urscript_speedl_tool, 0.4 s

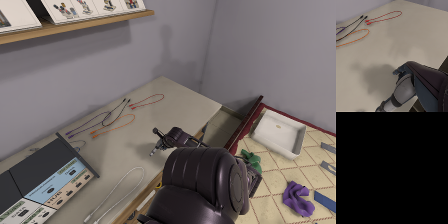R -70 630 364, -63 73 -26, 23 50 84, 58, tips 13 -10 103, 13 86 105, 5 36 63, -8 33 58, -18 32 53. Base. Head -65 44. Camera 1488, 0 70 71, 100 0 0

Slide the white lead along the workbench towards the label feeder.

speedl(in_tool([-0.005, -0.152, 0.107, -0.88, 0.01, -0.51]), a=5)
rq_move(156)
set_thumb([0.001, 0.041, -0.035])
set_index([0.001, -0.039, -0.035])
set_middle([0.000, 0.000, 0.000])
set_ring([0.000, 0.000, 0.000])
set_little([0.000, 0.000, 0.000])
set_base([0.000, 0.000, 0.000])
set_head([0.00, 0.00])
